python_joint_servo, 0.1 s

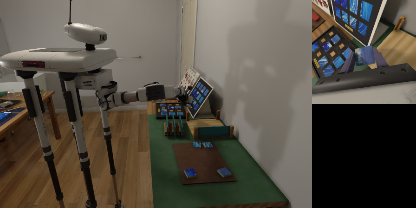R joints 24 108 -103 109 -96 27 25, 712 384 158, 26 69 -67, 94 -35 0, 49. Torso joints 673. Base. Camera 781 -1004 725, -21 90 -38, 97 22 -2
arm.servo_j([0.417, 1.886, -1.791, 1.908, -1.672, 0.469, 0.442])
arm.gripper.move(0.049)
torso.move(0.673)
base.move(0.000, 0.000, 0.000)

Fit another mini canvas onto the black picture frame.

arm.servo_j([0.295, 1.801, -1.762, 1.810, -1.484, 0.505, 0.127])
arm.gripper.move(0.039)
